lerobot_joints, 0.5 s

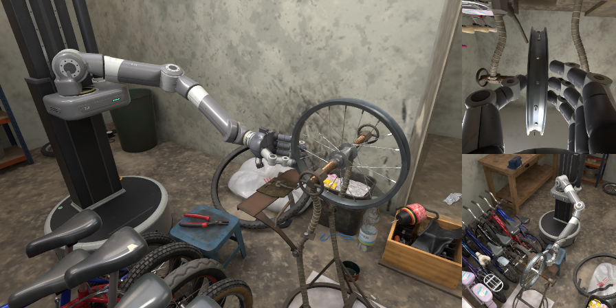R joints -62 101 -67 68 80 -24 -67, 901 276 670, 99 -6 -10, 6 100 0, 35, tips 0 -33 176, 30 25 178, 0 26 178, -30 24 178. Torso joints 577. Camera 1278 -492 1125, -58 68 -46, 78 63 -6
{"j1.pos": -61.5, "j2.pos": 101.5, "j3.pos": -66.7, "j4.pos": 68.4, "j5.pos": 80.0, "j6.pos": -24.2, "j7.pos": -66.6, "grip.pos": 23, "thumb_x.pos": 0.0, "thumb_y.pos": -32.7, "thumb_z.pos": 175.6, "index_x.pos": 30.3, "index_y.pos": 25.3, "index_z.pos": 178.0, "middle_x.pos": 0.0, "middle_y.pos": 25.5, "middle_z.pos": 177.6, "ring_x.pos": -30.3, "ring_y.pos": 23.6, "ring_z.pos": 177.8, "t1.pos": 576.5}

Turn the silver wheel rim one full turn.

{"j1.pos": -61.6, "j2.pos": 101.4, "j3.pos": -66.7, "j4.pos": 68.7, "j5.pos": 79.5, "j6.pos": -24.2, "j7.pos": -66.1, "grip.pos": 10, "thumb_x.pos": 0.0, "thumb_y.pos": -4.9, "thumb_z.pos": 166.9, "index_x.pos": 30.3, "index_y.pos": 11.0, "index_z.pos": 173.6, "middle_x.pos": 0.0, "middle_y.pos": 10.0, "middle_z.pos": 173.3, "ring_x.pos": -30.3, "ring_y.pos": 10.0, "ring_z.pos": 173.5, "t1.pos": 576.5}
